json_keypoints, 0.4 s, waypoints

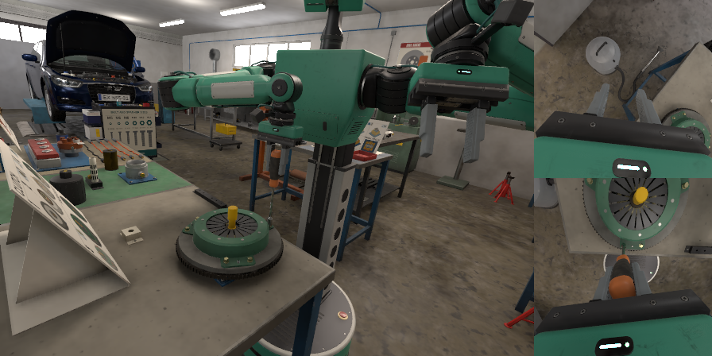R 393 77 237, 1 -1 -100, 13 -99 1, 29. L 502 456 384, 43 21 -88, 42 -91 0, 45. Base. Camera 948 489 445, -74 -59 -33, -64 76 9
{"right": {"points": [391.7, 78.0, 357.3, 389.8, 100.9, 236.9, 396.2, 52.2, 237.6]}, "left": {"points": [450.4, 430.7, 489.4, 516.2, 426.1, 384.0, 488.5, 485.0, 384.3]}, "base": [0.0, 0.0, 0.000]}

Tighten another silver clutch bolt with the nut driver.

{"right": {"points": [391.7, 74.1, 357.9, 399.7, 80.3, 237.9, 386.2, 65.1, 237.9]}, "left": {"points": [450.2, 430.9, 489.4, 516.0, 426.2, 384.0, 488.4, 485.2, 384.3]}, "base": [-0.1, -0.2, 0.000]}
